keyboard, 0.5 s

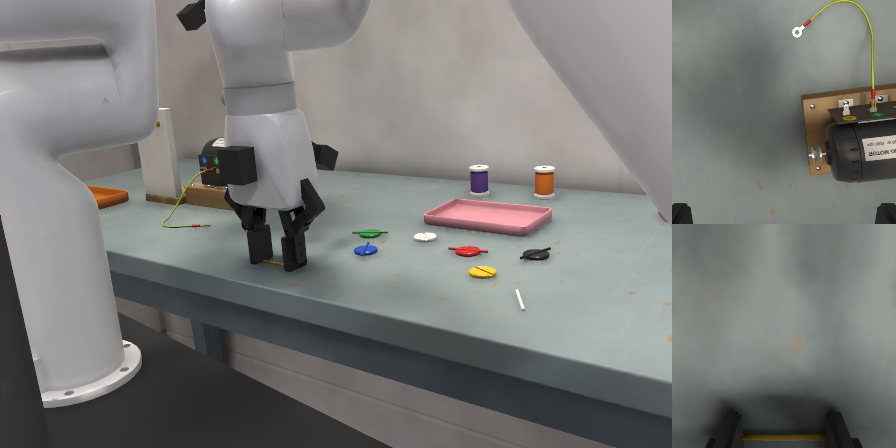R -85 225 716, 0 100 0, 78 0 -62, 44. L -116 51 962, 0 100 0, -70 0 71, 89. Camera 1049, -2 28 96, 100 8 0

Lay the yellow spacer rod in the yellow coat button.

R> d48 r22 s18 e6 x2
